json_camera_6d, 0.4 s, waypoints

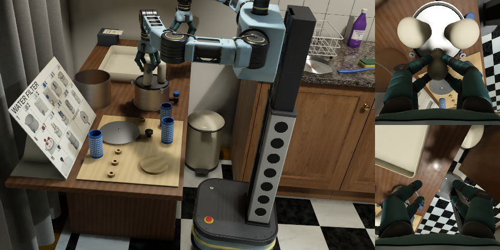R -26 -433 1847, -8 84 54, 92 -15 36, 55, tips 18 -36 131, 19 36 131, -19 36 131, -19 -36 131. L -172 -245 1625, -7 84 54, 89 30 -35, 14, tips 20 14 130, 19 -17 131, -19 -14 130, -19 16 131. Base. Camera 1681, 7 -84 -54
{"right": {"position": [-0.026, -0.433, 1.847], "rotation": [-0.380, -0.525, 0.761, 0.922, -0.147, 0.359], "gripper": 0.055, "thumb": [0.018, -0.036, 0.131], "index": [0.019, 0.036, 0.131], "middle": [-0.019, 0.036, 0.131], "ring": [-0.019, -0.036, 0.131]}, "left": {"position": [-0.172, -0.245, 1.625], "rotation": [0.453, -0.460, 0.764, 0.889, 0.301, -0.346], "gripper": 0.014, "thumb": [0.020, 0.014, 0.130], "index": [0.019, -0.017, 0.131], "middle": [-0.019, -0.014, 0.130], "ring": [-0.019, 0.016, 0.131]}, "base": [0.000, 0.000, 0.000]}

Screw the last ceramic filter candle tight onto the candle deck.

{"right": {"position": [-0.025, -0.434, 1.847], "rotation": [-0.380, -0.526, 0.761, 0.922, -0.146, 0.359], "gripper": 0.056, "thumb": [0.018, -0.035, 0.131], "index": [0.019, 0.036, 0.131], "middle": [-0.019, 0.036, 0.131], "ring": [-0.019, -0.036, 0.131]}, "left": {"position": [-0.171, -0.245, 1.624], "rotation": [0.466, -0.455, 0.759, 0.882, 0.306, -0.358], "gripper": 0.019, "thumb": [0.020, 0.017, 0.130], "index": [0.019, -0.020, 0.131], "middle": [-0.019, -0.017, 0.131], "ring": [-0.019, 0.019, 0.131]}, "base": [0.000, 0.000, 0.000]}
